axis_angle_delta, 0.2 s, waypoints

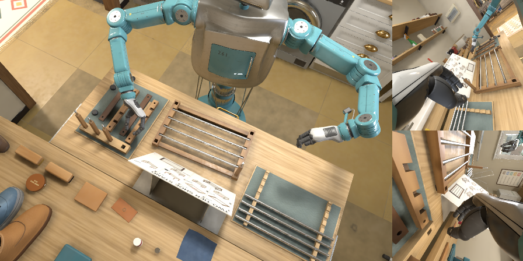R 527 -360 114, 77 -18 -62, 23 97 0, 28, tips 15 25 124, 21 68 125, 4 68 125. L 489 340 282, 10 -28 -95, -33 90 -30, 19, tips 15 -30 124, 21 -64 125, 4 -64 125. Base. Camera 1009 -17 1271, -43 -5 -90, -22 97 5

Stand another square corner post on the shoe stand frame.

right position: -0.1 -5.0 -0.9; rotation: 0.03 0.01 -1.00 1.6; gripper: 2.8; thumb: -0.1 0.0 0.0; index: 0.0 0.0 0.0; middle: 0.0 0.0 0.0
left position: 0.0 0.0 0.0; gripper: 1.9; thumb: 0.0 0.1 0.0; middle: 0.0 0.0 0.0
base: 0.0 0.0 0.0
